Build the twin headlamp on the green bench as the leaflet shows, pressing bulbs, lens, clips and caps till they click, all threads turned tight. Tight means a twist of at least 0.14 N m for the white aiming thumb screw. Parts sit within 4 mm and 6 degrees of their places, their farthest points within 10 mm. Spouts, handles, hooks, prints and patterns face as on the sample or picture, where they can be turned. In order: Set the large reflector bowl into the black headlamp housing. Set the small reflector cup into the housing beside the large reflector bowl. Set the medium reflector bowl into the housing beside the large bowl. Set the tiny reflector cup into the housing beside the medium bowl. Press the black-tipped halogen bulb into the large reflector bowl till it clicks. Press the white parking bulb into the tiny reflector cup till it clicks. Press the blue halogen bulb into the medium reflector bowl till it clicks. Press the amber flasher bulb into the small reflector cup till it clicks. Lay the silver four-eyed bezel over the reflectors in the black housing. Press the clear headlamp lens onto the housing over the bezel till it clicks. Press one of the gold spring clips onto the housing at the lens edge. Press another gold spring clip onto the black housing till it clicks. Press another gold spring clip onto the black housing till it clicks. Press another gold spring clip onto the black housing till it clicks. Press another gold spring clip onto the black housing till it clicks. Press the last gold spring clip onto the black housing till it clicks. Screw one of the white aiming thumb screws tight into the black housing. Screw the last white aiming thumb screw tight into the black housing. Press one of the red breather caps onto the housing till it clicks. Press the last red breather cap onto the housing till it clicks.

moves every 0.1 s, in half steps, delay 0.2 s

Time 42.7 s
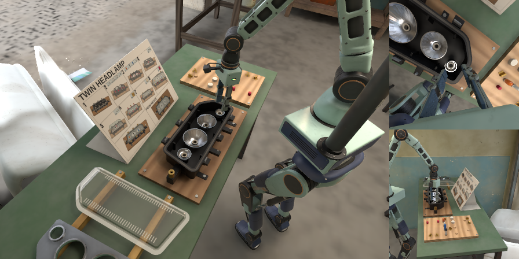C548 R540666445499600501466498594045e597531428

R531486597500518500487
R532490597500518500500
R532492597500518500500
R530492598500518500500e502508529
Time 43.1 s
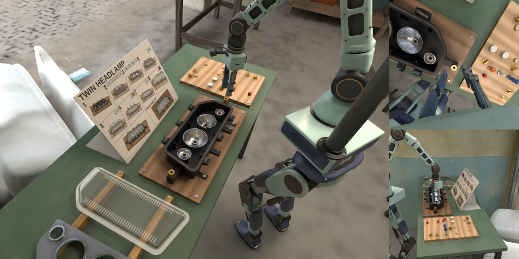C548 R548662468499600501480499598032e602530434

R532494599500518500500
R532498599502518501500
R532500599503518499500
R532500597503516499500
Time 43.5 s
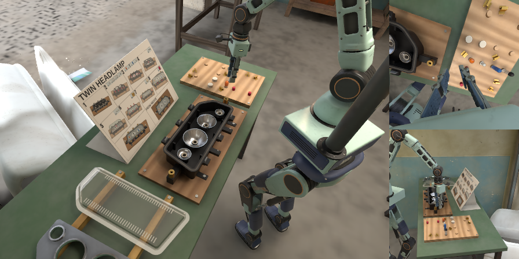C548 R554661487499600501492499600032e602533441

R532502599500516500500
R532504599500518500500
R532506597502518501500
R531508597502518501500
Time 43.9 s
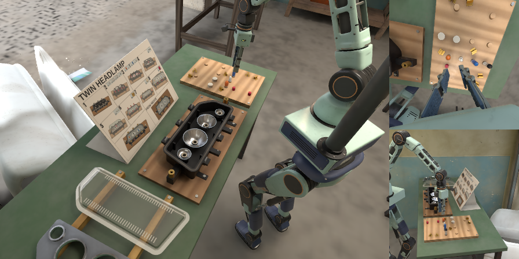C548 R561661509499600500505500600032e602538452

R532512597502518501500
R528520587502516501500
R522524572502512501500
R513526545502508501500
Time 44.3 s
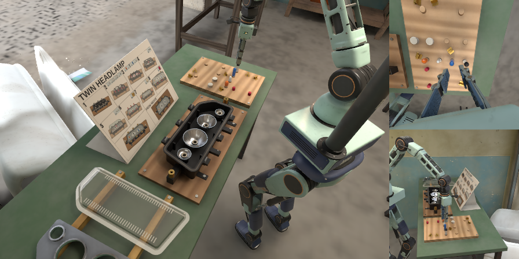C548 R568664529499600501518499598032e602546463

R505524521
R500514504
R500504500
R500498500500500500500
